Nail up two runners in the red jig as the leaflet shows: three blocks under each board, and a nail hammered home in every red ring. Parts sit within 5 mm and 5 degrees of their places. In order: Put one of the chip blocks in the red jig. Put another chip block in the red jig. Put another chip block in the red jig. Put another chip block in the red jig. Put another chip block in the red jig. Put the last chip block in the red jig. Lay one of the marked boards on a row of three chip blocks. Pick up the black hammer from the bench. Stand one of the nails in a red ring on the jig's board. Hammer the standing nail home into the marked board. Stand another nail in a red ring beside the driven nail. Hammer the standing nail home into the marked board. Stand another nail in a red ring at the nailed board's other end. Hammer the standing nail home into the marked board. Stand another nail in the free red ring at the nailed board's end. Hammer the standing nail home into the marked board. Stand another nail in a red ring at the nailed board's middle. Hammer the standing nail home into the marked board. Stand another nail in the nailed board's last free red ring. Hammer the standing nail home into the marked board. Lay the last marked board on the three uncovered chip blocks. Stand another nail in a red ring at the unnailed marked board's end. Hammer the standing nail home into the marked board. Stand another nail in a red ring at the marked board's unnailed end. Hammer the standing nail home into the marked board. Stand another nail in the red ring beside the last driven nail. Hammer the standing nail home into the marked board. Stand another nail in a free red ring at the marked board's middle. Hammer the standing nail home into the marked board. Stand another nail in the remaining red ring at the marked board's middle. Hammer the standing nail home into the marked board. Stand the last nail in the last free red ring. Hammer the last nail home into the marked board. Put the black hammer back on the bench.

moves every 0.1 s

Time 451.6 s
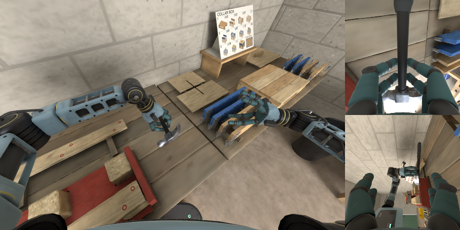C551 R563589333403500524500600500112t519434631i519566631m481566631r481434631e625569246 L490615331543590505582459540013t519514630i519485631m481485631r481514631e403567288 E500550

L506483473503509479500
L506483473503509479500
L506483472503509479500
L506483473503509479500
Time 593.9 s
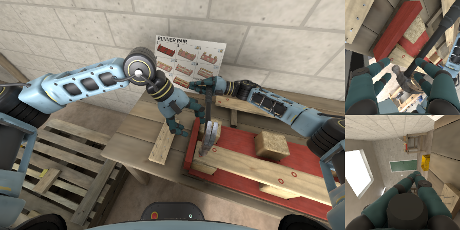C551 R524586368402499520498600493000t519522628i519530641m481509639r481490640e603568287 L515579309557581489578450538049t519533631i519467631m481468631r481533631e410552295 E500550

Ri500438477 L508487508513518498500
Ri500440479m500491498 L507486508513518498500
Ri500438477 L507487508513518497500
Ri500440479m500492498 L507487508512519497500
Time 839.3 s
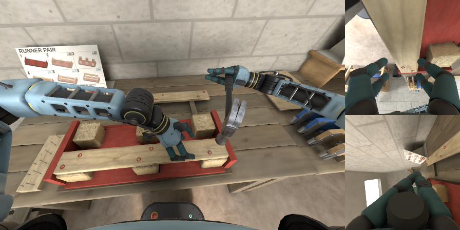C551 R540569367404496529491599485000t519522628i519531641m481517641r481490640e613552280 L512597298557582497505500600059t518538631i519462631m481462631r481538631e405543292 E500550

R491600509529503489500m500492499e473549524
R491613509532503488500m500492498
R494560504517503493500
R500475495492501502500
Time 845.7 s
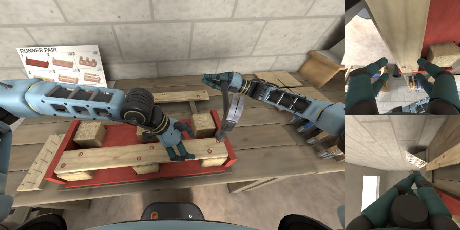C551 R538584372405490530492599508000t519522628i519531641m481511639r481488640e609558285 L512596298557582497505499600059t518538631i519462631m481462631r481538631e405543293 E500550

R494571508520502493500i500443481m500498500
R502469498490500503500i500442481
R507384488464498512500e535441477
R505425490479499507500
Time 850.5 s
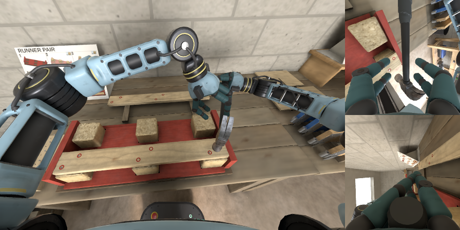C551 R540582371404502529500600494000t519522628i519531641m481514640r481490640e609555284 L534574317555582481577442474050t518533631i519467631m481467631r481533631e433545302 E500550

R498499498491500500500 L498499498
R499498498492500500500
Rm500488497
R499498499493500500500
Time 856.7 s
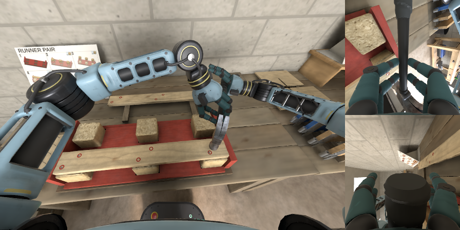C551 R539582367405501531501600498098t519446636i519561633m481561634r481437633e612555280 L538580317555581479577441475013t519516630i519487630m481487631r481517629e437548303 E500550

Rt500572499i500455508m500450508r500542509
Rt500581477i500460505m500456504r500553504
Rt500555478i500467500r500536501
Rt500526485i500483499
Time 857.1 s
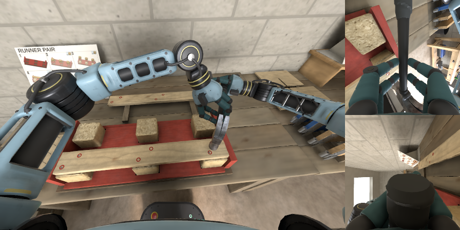C551 R539582367405501531501600498000t519519629i519529641m481516640r481486640e612555280 L538580317555581479577441475013t519516630i519487630m481487631r481517629e437548303 E500550

Rt500517488i500480498m500492499
Rt500516488i500478498m500493499
Rt500518486i500475498m500496500
Rt500520484i500473497m500496499
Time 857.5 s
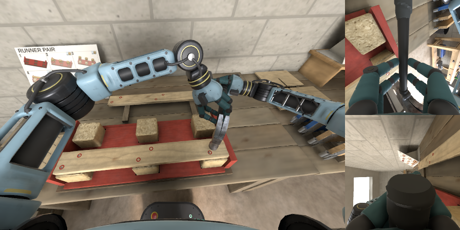C551 R539582367405501531501600499000t519520629i519530641m481511640r481489639e612555280 L538580317555581479577441475013t519516630i519487630m481487631r481517629e437548303 E500550

Rt500523482
Rt500525479i500468495
Rt500526478i500466494m500497500
Rt500527477i500463493m500496499
Rt500529474i500461492m500497500
Rt500530473i500458491
Rt500530472i500455490
Ri500453489m500498500
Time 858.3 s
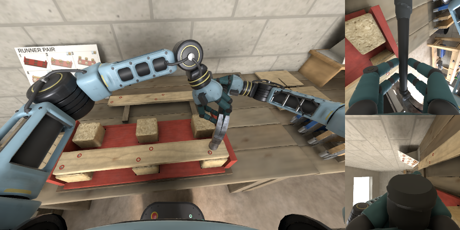C551 R539582367405501531501600499000t519521628i519531641m481512640r481489639e612556280 L538580317555581479577441475013t519516630i519487630m481487631r481517629e437548303 E500550

Rt500530471i500451487
Ri500448486
Rt500531470i500446484
Ri500445483
Rt500531469i500443481
Rt500531468i500441480
Rt500532467i500440478
Ri500440478
Rt500533466i500440477m500495499 Li500534477
Ri500442479
Rt500534465i500440477
Ri500442479m500496498
Rt500534464i500440477m500495498
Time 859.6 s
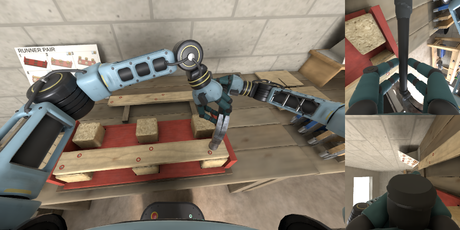C551 R539582367405501531501600499000t519520629i519529641m481510639r481489639e612556280 L538580317555581479577441475013t519516630i519487630m481487631r481517629e437548303 E500550

Rt500534465i500441479m500495498
Rt500534464i500440477m500494498
Rt500534465i500441479
Rt500534464i500440477m500497499
Rt500534465i500441479
Rt500534464i500440477m500499500
Rt500534465i500441479
Rt500534464i500440477m500500501
Rt500534465i500441479
Rt500534464i500440477
Rt500534465i500441479m500499500
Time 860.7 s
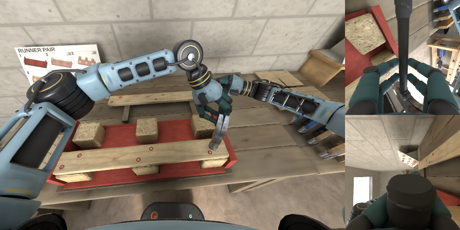C551 R539582367405501531501600499000t519520629i519529641m481509639r481489639e612555280 L538580317555581479577441475013t519516630i519487630m481487631r481517629e437548303 E500550

Rt500534464i500440477m500501500
Rt500534465i500441479
Rt500534464i500440477
Rt500534465i500441479m500498500
Rt500534464i500440477m500499500
Rt500534465i500441479m500498500
Rt500534464i500440477m500499500
Rt500534465i500441479m500498500
Rt500534464i500440477
Rt500534465i500441479m500497500
Rt500534464i500440477m500499500
Rt500534465i500441479m500498500
Rt500534464i500440477
Rt500534465i500441479
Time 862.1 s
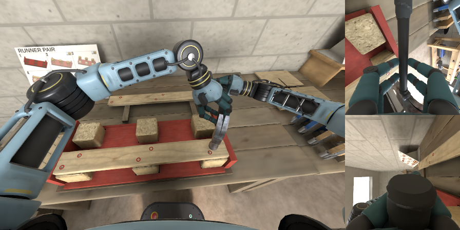C551 R539582367405501531501600499000t519520629i519529641m481515641r481489639e612556280 L538580317555581479577441475013t519516630i519487630m481487631r481517629e437548303 E500550

Rt500534464i500440477m500496499
Rt500534465i500441479
Rt500534464i500440477m500496499
Rt500534465i500441479m500493498
Rt500534464i500440477
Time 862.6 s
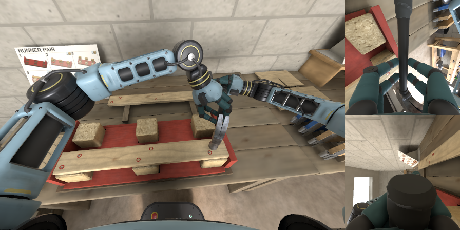C551 R539582367405501531501600499000t519520629i519529641m481510639r481489639e612555280 L538580317555581479577441475013t519516630i519487630m481487631r481517629e437548303 E500550

Rt500534465i500441479m500494499
Rt500534464i500440477m500494499 Li500535476
Rt500534465i500441479
Rt500534464i500440477m500498500 Lt500483493i500525486m500525487r500479490
Rt500534465i500441479m500499500 Lt500496499i500506498m500506498r500495499
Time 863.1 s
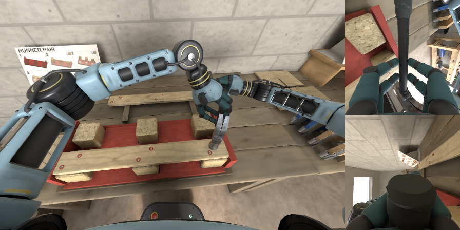C551 R539582367405501531501600499000t519520629i519529641m481508639r481489639e612556280 L538580317555581479577441475013t519516630i519487630m481487631r481517630e437548303 E500550

Rt500534464i500440477m500499500 Lt500502500i500498500m500498500r500501500
Rt500534465i500441479m500496499 Lt500503500i500497500m500497500r500503500
Rt500534464i500440477 Lt500507500i500492500m500492500r500507500
Rt500534465i500442479m500494498 Lt500510500i500488500m500487500r500510501
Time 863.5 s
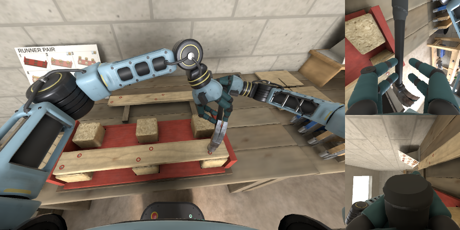C551 R539582367405500531501600502000t519520629i519529641m481514640r481489639e612556280 L538579317555581479577441475025t519522631i519481631m481481631r481522630e437548303 E500550

Rt500534464i500440477 Lr500507501
Rt500534465i500441479 Lt500504500
Rt500534464i500440477 Li500497500r500502500
Rt500534465i500441479m500493499
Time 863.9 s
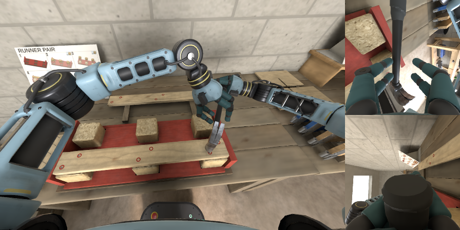C551 R539582367405500531501600502000t519520629i519529641m481512639r481489639e612556280 L538579317555581479577441475039t519528631i519473631m481472631r481527631e437548303 E500550

Rt500534464i500440477 L496497500r500501500
Rt500534465i500442479 L488488503
Rt500534464i500440477 L477478506t500492500i500508500m500509500r500492500
Rt500534465i500441479 L465471507499498500500t500489500i500511500m500512500r500489500
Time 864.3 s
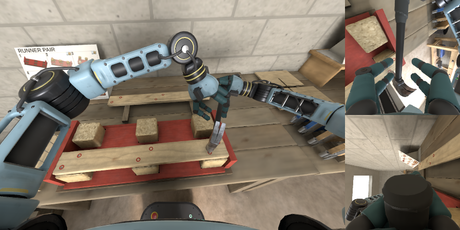C551 R539582367405500531501600502000t519520629i519529641m481514640r481489639e612556280 L533575318555581479577441475031t519524631i519476631m481476631r481524631e434547302 E500550

Rt500534464i500440477 L456472504497495501500t500489500i500511500m500512500r500489500
Rt500534465i500442479m500491498 L447485498495489502500t500496499i500507499m500507498r500494499
Rt500534464i500440477 L440498492492485502500t500499500i500501500m500502500r500500501
Rt500534465i500441479m500491498 L436508489491483503500t500496499i500506498m500507498r500494498e440505478
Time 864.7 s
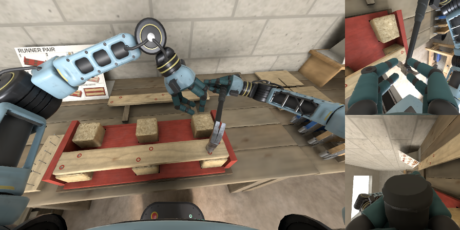C551 R539582367405500531501600502000t519520629i519529641m481512640r481489639e612556280 L515570318557580482580441490016t519517630i519484630m481484631r481517631e419546299 E500550

Rt500534464i500440477m500490498e498495503 L434511488490482503500t500487495i500519492m500520492r500481492e440507472
Rt500534465i500442479 L434511488490482503500t500500501i500501500m500501500r500498500e443505467
Rt500534464i500440477 L434511488490482503500t500494498i500510496m500510496r500490496
Rt500534465i500441479m500490498 L434512487490482503500t500505503i500492504m500491504r500507504
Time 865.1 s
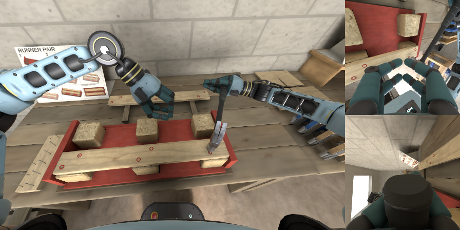C551 R539582367405500531501600502000t519520629i519529641m481511640r481489639e612555280 L493574314558580486581443514000t519510629i519494627m481494628r481507628e398548287 E500550

Rt500534464i500440477m500490498 L435512487490482503500r500506503
Rt500534465i500442479 L435512487490482503500t500505502m500492503
Rt500534464i500440477 L435511488490482503500
Rt500534465i500441479 L435511488490482503500
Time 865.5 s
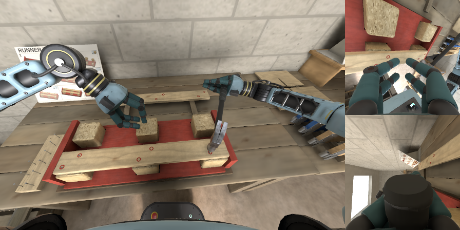C551 R539582367405500531501600502000t519520629i519529641m481511640r481489639e612555281 L471578310559580491576448538012t519514631i519486631m481486631r481514631e382550269 E500550

Rt500534464i500440477 L435511488489482503500
Rt500534465i500442479 L435512487489482503500i500499500
Rt500534464i500440477m500489498 L435512488490482504500
Rt500534465i500441479 L435512488490482504500
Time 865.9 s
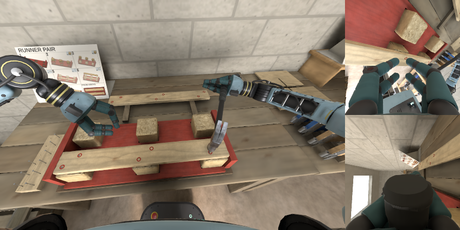C551 R539582367405500531501600503000t519520629i519529641m481512640r481489639e612555281 L448582306559581494567456560013t519515631i519486631m481486631r481514631e375550248 E500550

Rt500534464i500440477 L435511488490481504500
Rt500534465i500442479m500487497 L435511487490481503500
Rt500534464i500440477 L435511488490481503500e499497460
Ri500441479 L435511488490482503500e501499466
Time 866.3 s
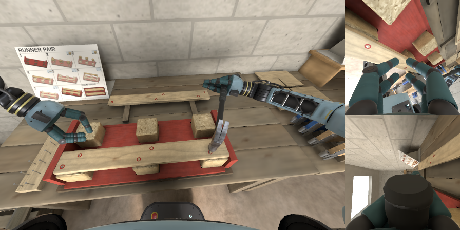C551 R539582367405500531501600502000t519520629i519529641m481511640r481489639e612555281 L426586302558582498551465578013t519515631i519485631m481486631r481514631e373548231 E500550

Ri500440477 L436511488490482503500e502500472
Ri500442479 L436511488491482503500
R501497499i500440477 L436512488491481504500
R505494500493501501500i500442479 L435512488490481504500
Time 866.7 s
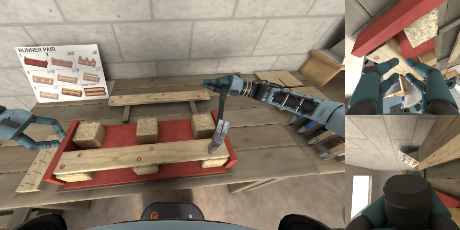C551 R539581367405500531501600502000t519520629i519529641m481510640r481489639e612555281 L404590298556583502533476591013t519515631i519485631m481486631r481514631e375548221 E500550

R512489502491502502500i500440477 L435512488490482504500
R523481504487504504500i500442479 L435511488490482503500
R531473507483506505500i500440477 L436511488490482503500
R537467508480508507500i500442479 L436511487491481504500e499503503
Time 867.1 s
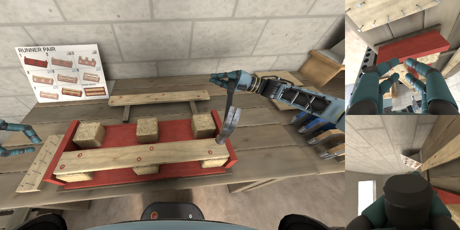C551 R546576369406499535497600494000t519520629i519529641m481510640r481489639e614553279 L384594295553584503515486598013t519515631i519485631m481486631r481514631e375547219 E500550

R539466509479508507500i500440477 L436512487491481504500e498502509
R540466509480509507500i500442479m500490497 L436511488491481504500e497504513
R536469509482508507500i500440477 L443511489491483503500
R525479505i500442479m500492498 L462507493494489503500
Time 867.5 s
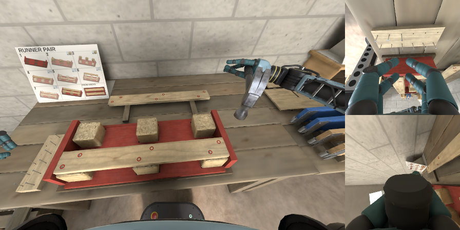C551 R561564374411500545487596475000t519520629i519529641m481507639r481489639e618549274 L360598291550586506491498600013t519515631i519485631m481486631r481514631e375548222 E500550

Ri500440477m500493498
Ri500441479m500493498
R501498499i500440477m500493498
R500498499495500501500i500442479m500492498 L500499498
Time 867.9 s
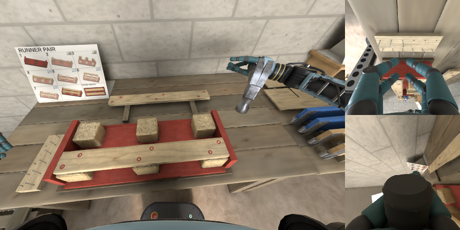C551 R562563374411500546486595474000t519520629i519529641m481508639r481489639e618548273 L357598290548587505489500599013t519515631i519485631m481486631r481514631e374548224 E500550

R500498499494500501500i500440477
Ri500442479
Ri500440477m500492498
Ri500441479m500493498
R500499498495500501500i500440477
Ri500442479
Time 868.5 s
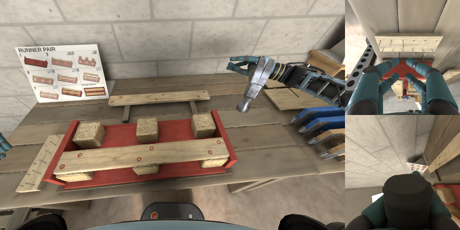C551 R562563374411500546486595472000t519520629i519529641m481508639r481489639e618548273 L357598290548588505489500599013t519515631i519485631m481486631r481514631e374548224 E500550

Ri500440477m500492498 L501500499
R500498499i500441479
R500498499495500501500i500440477m500493499
Ri500442479
Ri500440477m500493499
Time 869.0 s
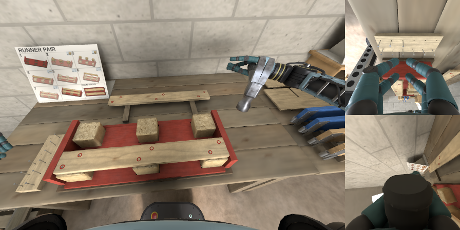C551 R562563374411500546486595472000t519520629i519529641m481510640r481489639e618548273 L357599290548588505489500599013t519515631i519485631m481486631r481514631e374548224 E500550

Ri500442479m500493499
Ri500440477m500493499
R500499499495500501500i500442479m500490498
Ri500440477
Ri500442479
R500498498i500440477
Ri500442479m500488497
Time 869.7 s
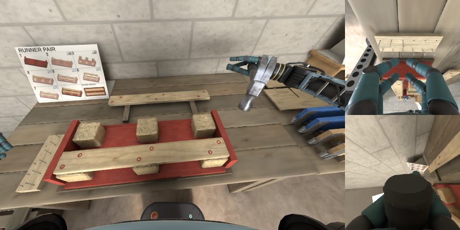C551 R562563374411500546485595472000t519520629i519529641m481515641r481489639e618548274 L357599290548588505489500599013t519515631i519485631m481486631r481514631e374548224 E500550

Ri500440477m500487497 L500504499
Ri500442479 L499512499
Ri500440477 L498526499
Ri500441479 L496540499500499500500
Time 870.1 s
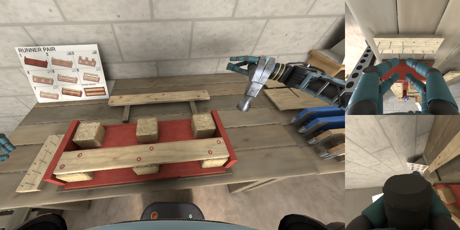C551 R562563374411500546486595472000t519520629i519529641m481510639r481489639e618548273 L357603290548587505489500599013t519515631i519485631m481486631r481514631e374548224 E500550

Ri500440477 L495546498
Ri500442479 L495545498
Ri500440477 L497538498
Ri500442479 L499530498
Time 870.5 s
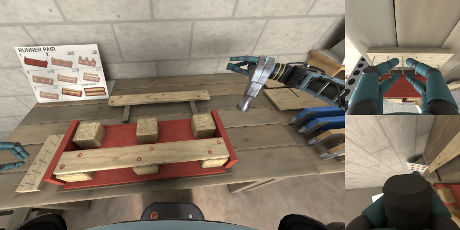C551 R562563374411500546486595472000t519520629i519529641m481510639r481489639e618548273 L356617290549587505489500599013t519515631i519485631m481486631r481514631e374549228 E500550

Ri500440477 L500524499
Ri500441479 L500522499
Ri500440477 L500517499
Ri500442479
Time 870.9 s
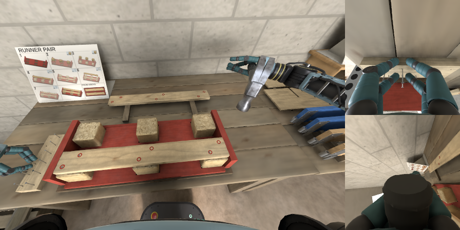C551 R562563374411500546486595472000t519520629i519529641m481510639r481489639e618548273 L356627290549587506488500599013t519515631i519485631m481486631r481514631e373551231 E500550

Ri500440477
Ri500441479
Ri500440477
Ri500442479
Ri500440477
Ri500441479
Ri500440477
Ri500442479
Ri500440477
Ri500441479 L500500499
Ri500440477
Ri500442479m500492498
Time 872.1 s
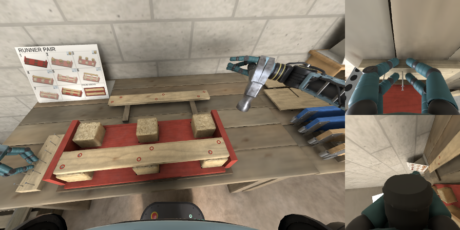C551 R562563374411500546486595472000t519520629i519529641m481510639r481489639e618548273 L355628290548588506488500599013t519515631i519485631m481486631r481514631e373551231 E500550

Ri500440477 L500500499
Ri500441479 Lt500495500i500505500m500505500r500495500
Ri500440477
Ri500442479 Lt500495500m500505500r500495500
Ri500440477m500492499 Lt500495500i500505500m500505500r500495500
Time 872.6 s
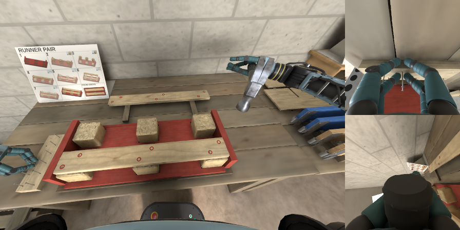C551 R562563374411500546486595472000t519520629i519529641m481509639r481489639e618548273 L355628290548588506488500599004t519510631i519490631m481490631r481510631e373551231 E500550

Ri500441479 Lt500495500i500505500m500505500r500495500
Ri500440477m500492499 Lt500496500i500505500m500505500r500495500
Ri500442479 Lt500499499i500502499m500503498r500497498
Ri500440477m500490498 Lm500503498r500497498
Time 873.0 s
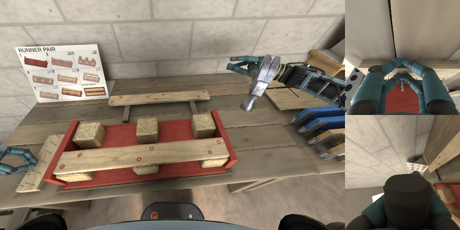C551 R562563374411500546485595472000t519520629i519529641m481513640r481489639e618548273 L355628290548588506488500599000t519506631i519493632m481492632r481508632e373551231 E500550

Ri500442479
Ri500440477m500488497
Ri500442479
Ri500440477m500490498
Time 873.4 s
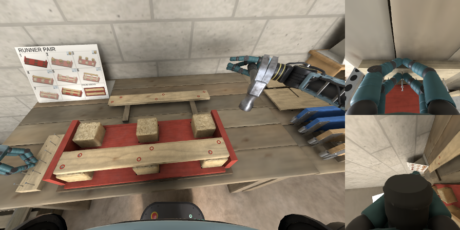C551 R562563374411500546485595472000t519520629i519529641m481510640r481489639e618548273 L355628290548588506488500599000t519507631i519493631m481492631r481508631e373551231 E500550

Ri500441479 L501498499
Ri500440477 L501495499
Ri500442479 L500490499
Ri500440477 L500484499
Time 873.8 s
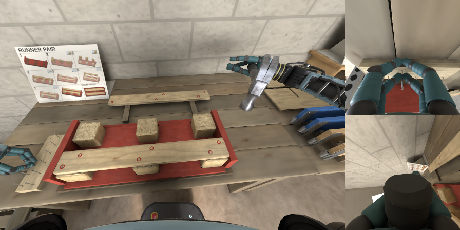C551 R562563374411500546485595472000t519520629i519529641m481513640r481489639e618548273 L355626290548588506488500599000t519507631i519493631m481492631r481508631e374550231 E500550

Ri500442479 L501476499
Ri500440477m500488497 L502467499
Ri500442479 L503456499
Ri500440477 L505445499
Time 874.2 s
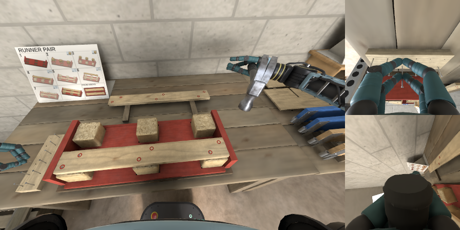C551 R562563374411500546485595472000t519520629i519529641m481510640r481489639e618548273 L356616290548588506488500599000t519507631i519493631m481492631r481508631e374548227 E500550

Ri500441479 L510442499e501498487
Ri500440477m500492498 L516445500
Ri500442479 L528457501
Ri500440477m500493498 L542471502
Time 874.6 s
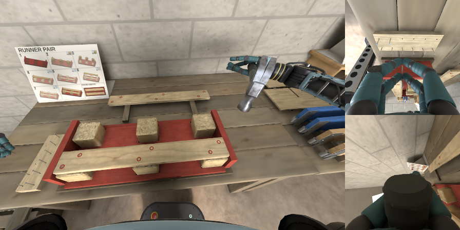C551 R562563374411500546485595472000t519520629i519529641m481509639r481489639e618548273 L361597291547588506488500599000t519507631i519493631m481492631r481508631e375547222 E500550

Ri500441479 L554485502
Ri500440477 L562493503
Ri500442479m500492498 L566497503
Ri500440477 L567499504e502501492
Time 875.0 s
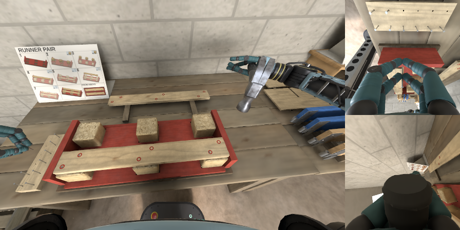C551 R562563374411500546485595472000t519520629i519529641m481508639r481489639e618548273 L381593292547588506488500599000t519507631i519493631m481492631r481508631e376545215 E500550

Ri500441479m500492498 L568499503
Ri500440477 L568499503501500498500
Ri500442479 L568499503
Ri500440477 L567500503
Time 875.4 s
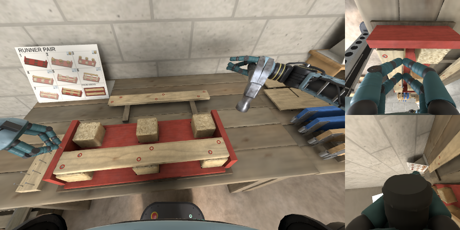C551 R562563374411500546486595472000t519520629i519529641m481508639r481489639e618548273 L401593294547588506488500599000t519507631i519493631m481492631r481508631e377546214 E500550

Ri500441479 L567500503
Ri500440477 L567500503
Ri500442479 L568499503e493507528
Ri500440477 L568499503
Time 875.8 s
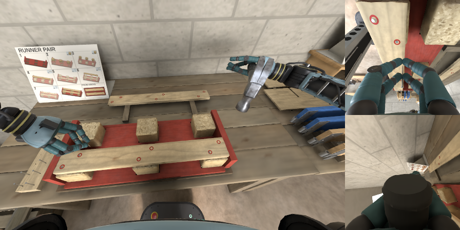C551 R562563374411500546485595472000t519520629i519529641m481508639r481489639e618548273 L427593296547588506488499599000t519507631i519493631m481492631r481508631e375546221 E500550

Ri500441479 L568499503
Ri500440477m500492499 L567499503
Ri500442479 L568500503501500498500
Ri500440477m500494499 L568499503
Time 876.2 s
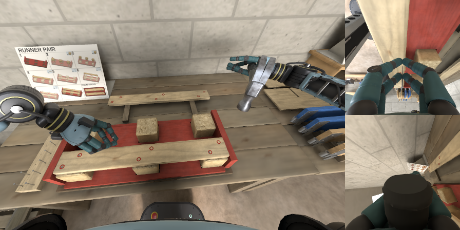C551 R562563374411500546486595472000t519520629i519529641m481511640r481489639e618548273 L450593299547588506488499599000t519507631i519493631m481492631r481508631e373549238 E500550

Ri500441479m500494499 L568499503
Ri500440477m500492498 L568499503e522512573
Ri500442479 L567500503e531509573
Ri500440477 L567499502
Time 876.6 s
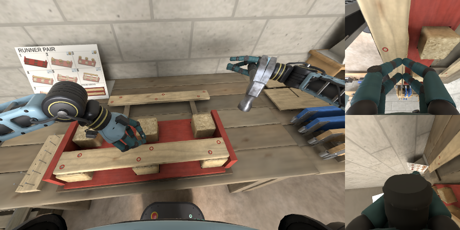C551 R562563374411500546485595472000t519520629i519529641m481512640r481489639e618548273 L474593301548588506488499599000t519507631i519493631m481492631r481508631e379554263 E500550

Ri500441479 L567499502
Ri500440477 L568499502501500498500
Ri500442479 L568499502
Ri500440477 L567499502e559499547
